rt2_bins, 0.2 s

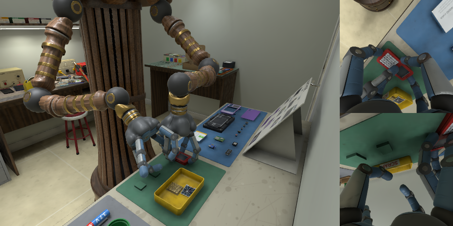R 771 -93 73, 73 30 -61, 31 65 69, 34, tips 0 -27 163, 146 0 158, 0 27 163, -146 0 157. L 674 8 18, 0 -1 -100, -37 93 -1, 41, tips 0 29 178, 62 0 178, 0 -31 178, -61 0 178. Camera 1220 -337 484, -79 45 -41, 49 87 1

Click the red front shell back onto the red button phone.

0 129 129 123 118 118 128 210 128 128 128 128 128 128 128 128 128 128 128 128 127 128 125 128 128 128 221 128 128 128 128 128 128 128 128 128 128 128 128
